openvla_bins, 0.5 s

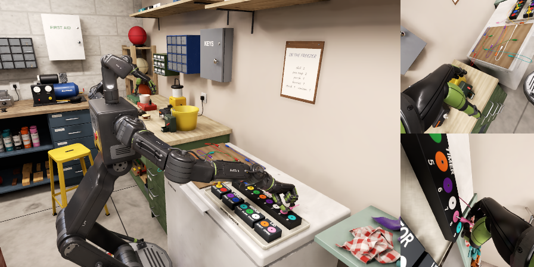R 355 298 994, 47 86 -19, 71 -24 67, 0, tips 18 35 106, 19 56 108, 7 45 63, -10 43 56, -22 41 51. L -355 -263 1645, -1 94 34, -100 -1 0, 96, tips 15 12 123, 21 -106 124, 4 -106 125, -13 -107 122, -28 -104 102. Base. Camera 686, 0 -94 -34

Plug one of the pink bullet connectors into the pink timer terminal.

123 125 133 128 128 128 0 128 128 128 128 128 128 128 128 128 128 128 128 128 128 128 128 128 128 128 128 128 255 128 128 128 128 128 128 128 128 128 128 128 128 128 128 128 128 128 128
